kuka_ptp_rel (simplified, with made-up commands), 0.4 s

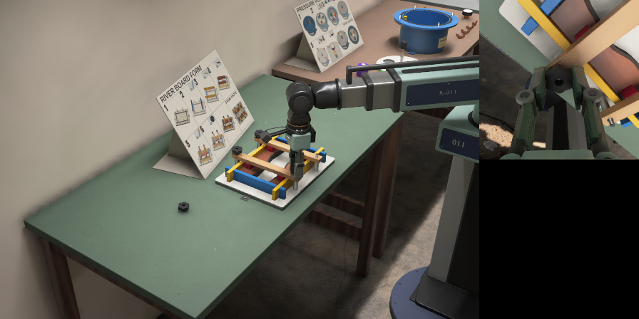R joints 50 87 50 50 0 -86 169, 407 -430 83, 0 0 -100, -64 -77 0, 28. Torso joints 655. Base. Camera 1603 273 994, -67 -51 -54, -60 80 -1

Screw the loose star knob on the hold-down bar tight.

PTP_REL {A1 0.00, A2 0.00, A3 0.0, A4 0.0, A5 -0.01, A6 0.00, A7 0.08}
GRIP(42.9)
